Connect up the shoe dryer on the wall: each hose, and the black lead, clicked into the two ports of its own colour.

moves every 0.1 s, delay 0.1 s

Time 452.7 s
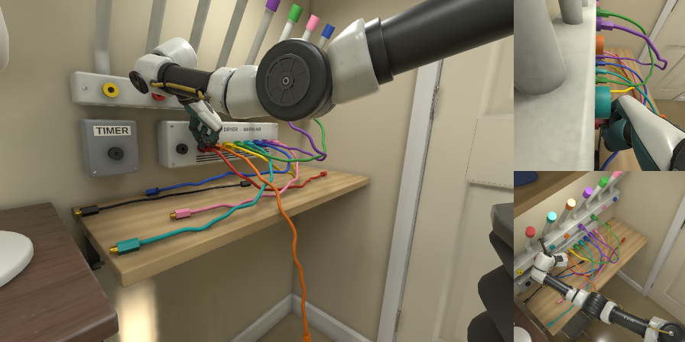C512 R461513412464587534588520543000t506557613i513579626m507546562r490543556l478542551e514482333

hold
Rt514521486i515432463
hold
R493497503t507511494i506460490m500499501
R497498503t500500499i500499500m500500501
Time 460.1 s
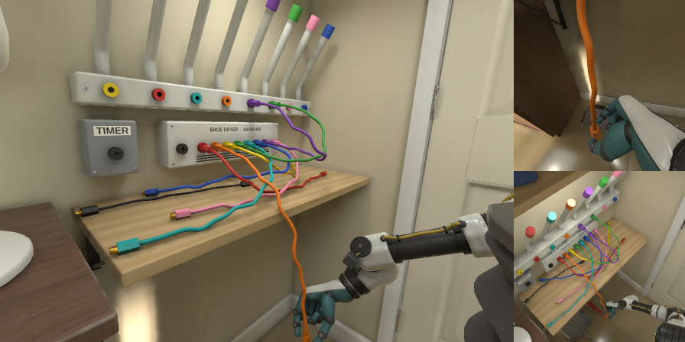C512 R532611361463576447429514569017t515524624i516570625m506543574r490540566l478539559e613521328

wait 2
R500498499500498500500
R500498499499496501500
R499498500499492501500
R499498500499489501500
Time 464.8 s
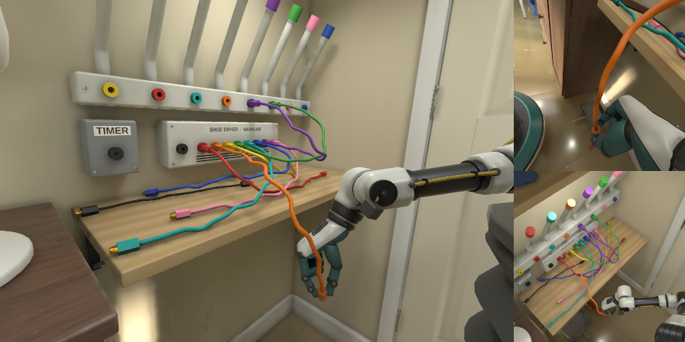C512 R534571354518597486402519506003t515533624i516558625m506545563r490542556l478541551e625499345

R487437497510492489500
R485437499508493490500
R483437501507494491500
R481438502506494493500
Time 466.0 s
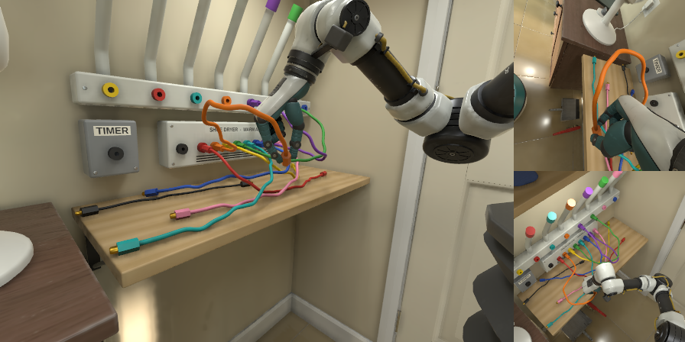C512 R511506364521596520404524487003t515533624i516558625m506545563r490542556l478541551e590497362

R479453525511486509500
R482461527512485509500
R487469529512484508500
R491476529513483508500
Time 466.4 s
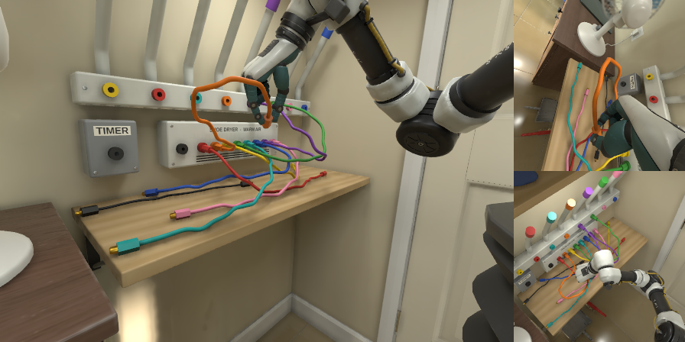C512 R504491375506593536406517471003t515533624i516558625m506545563r490542556l478541551e584492366

R493479530513483507500
R494482530513483507500
R492483531513483507500
R490484535514483507500
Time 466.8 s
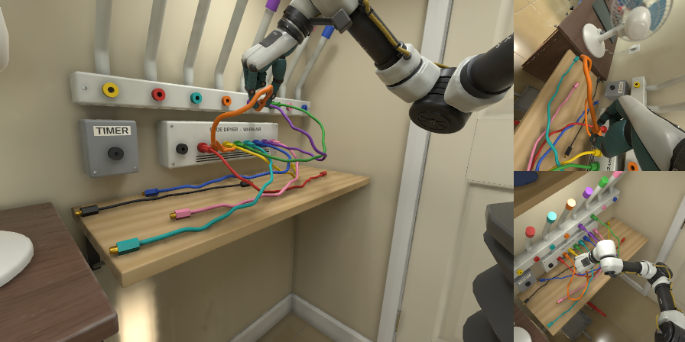C512 R501484387488585551413516454003t515533624i516558625m506545563r490542556l478541551e593480370

R485485540514484506500
R479487546514485505500
R473490548514486504500
R470493547513488503500
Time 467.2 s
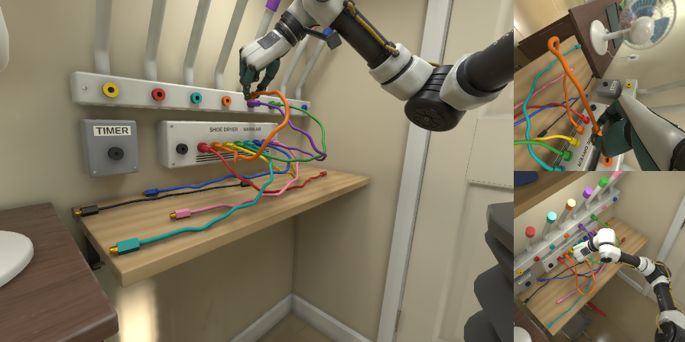C512 R494479405472574561422520440003t515533624i516558625m506545563r490542556l478541551e583485369

R473495540510491501500
R480496528507494500500
R488497516505497500500
R495498507
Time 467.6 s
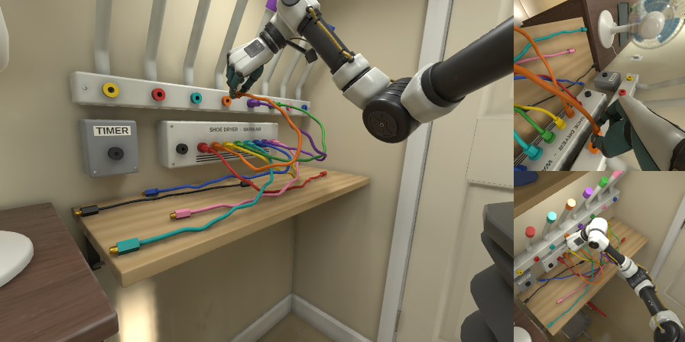C512 R486478417465567565428525435003t514533624i516558625m506545563r490542556l478541551e566488366

R498498502t508534484i507468483r500501500
hold
hold
hold
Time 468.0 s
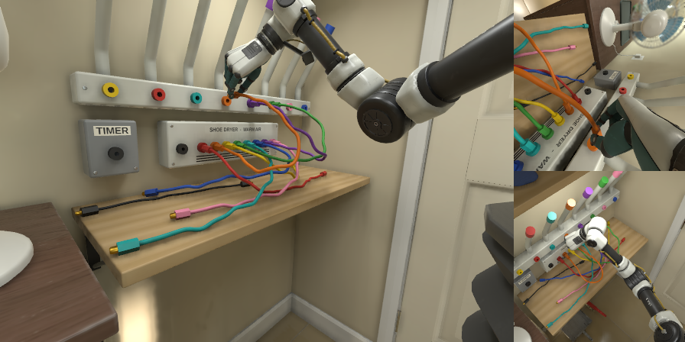C512 R485478418465567566428526436004t515533624i516558625m506545563r490543556l478541551e564488366

hold
hold
R501498498
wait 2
R501497498
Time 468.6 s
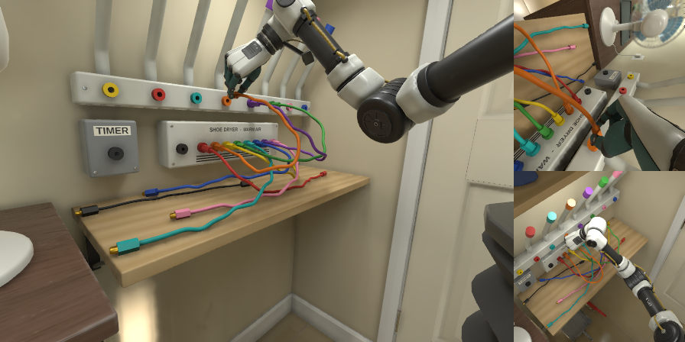C512 R485478418465567566428526436004t515533624i516558625m506545563r490543556l478541551e564488366

hold
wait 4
R500502503501499500500
R500505508501498501500
R498508514501497501500
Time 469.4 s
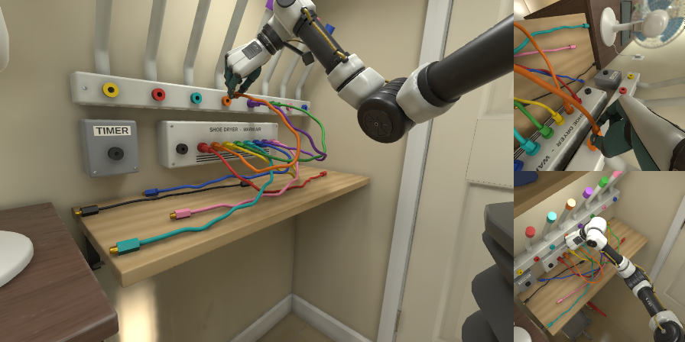C512 R485480420464566566429526435004t515533624i516558625m506545563r490543556l478541551e565488366

R496508516501497501500
R494505512
R494501506
R496498502
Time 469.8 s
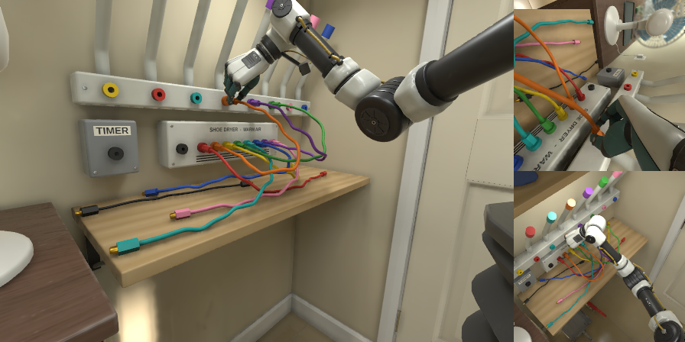C512 R484482424462565565430526433004t517533624i516558625m506545563r490543556l478541551e562488366

hold
hold
hold
hold
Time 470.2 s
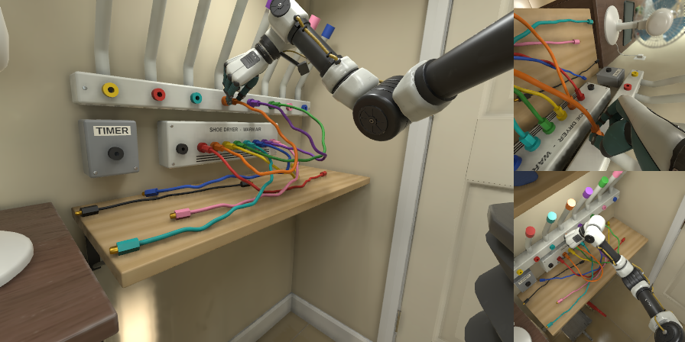C512 R483482424462565565430526433003t518533624i516558625m506545563r490543556l478541551e561487365

hold
Rt503534484
hold
R500498500
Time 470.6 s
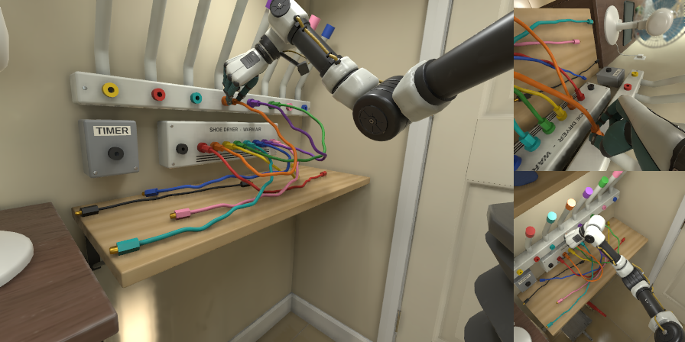C512 R483482424462565565430526433003t518533624i516558625m506545563r490543556l478541551e561487365

R501498499
R502498498
R503498497
hold
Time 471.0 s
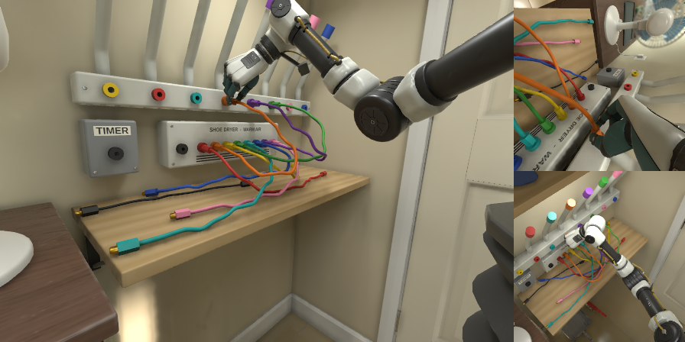C512 R484482424462565566430526433003t516533624i516558625m506545563r490543556l478541551e563488366

hold
hold
R501498498
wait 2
R501497500
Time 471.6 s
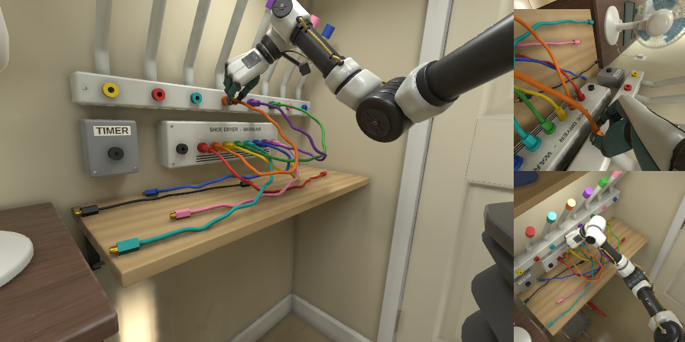C512 R484482424462565566430526433003t516533624i516558625m506545563r490543556l478541551e564488366

R501496501t504534484
hold
R499497502
R498498503
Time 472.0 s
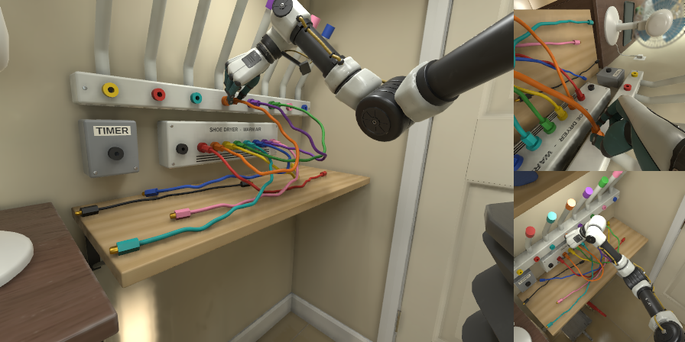C512 R484482424462565565430526433003t516533624i516558625m506545563r490543556l478541551e563487366

R497498503
hold
R498497502
hold
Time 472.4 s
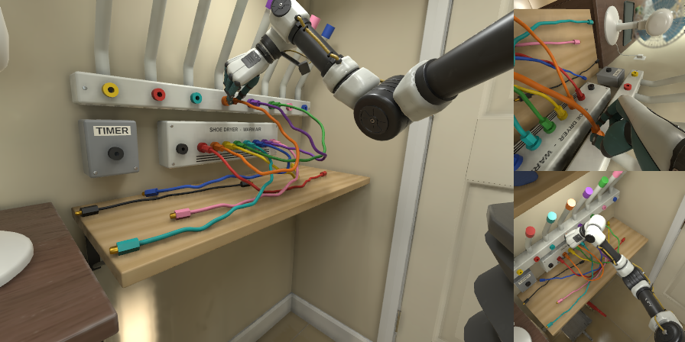C512 R484482425462566565430526433003t516533624i516558625m506545563r490543556l478541551e562487366

hold
R498498502
hold
hold
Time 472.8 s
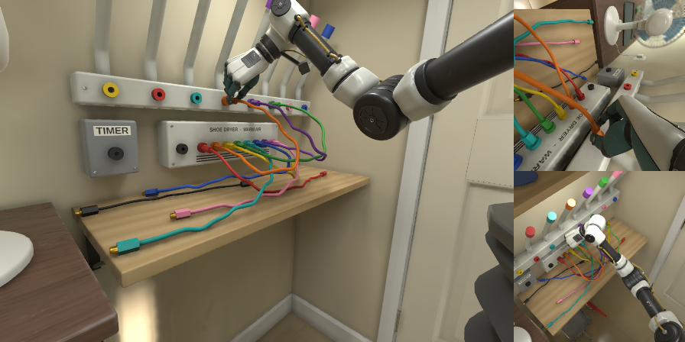C512 R484482425462566565430526433003t516533624i516558625m506545563r490543556l478541551e561487366

hold
hold
hold
hold
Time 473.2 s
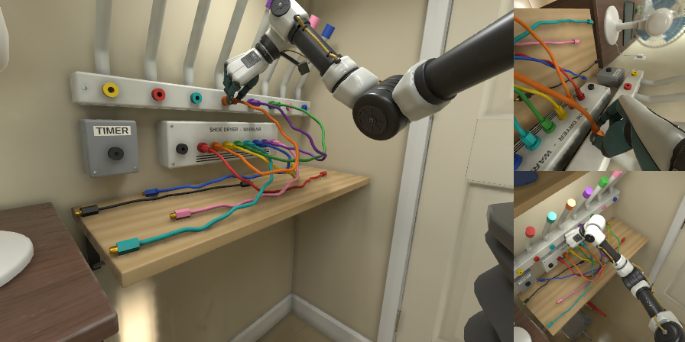C512 R484482425462566565430526433003t516533624i516558625m506545563r490543556l478541551e561487366

hold
R498497504499496499500
R497496507497491497500
R495495508497491497500t503534484
R493496508498494498500
R492498507t503533484i507467482
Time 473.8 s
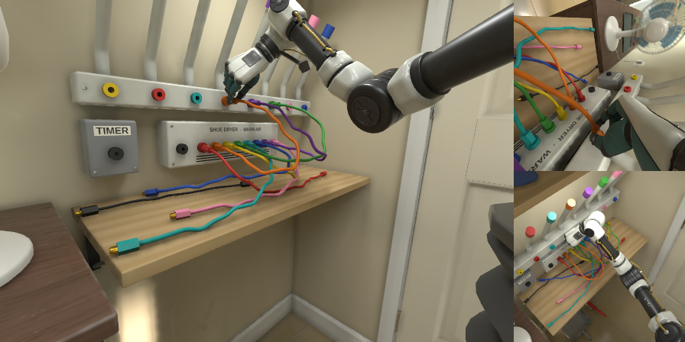C512 R484481426459569559438526426003t517533624i516558625m506545563r490543556l478541551e556482366

hold
hold
hold
hold
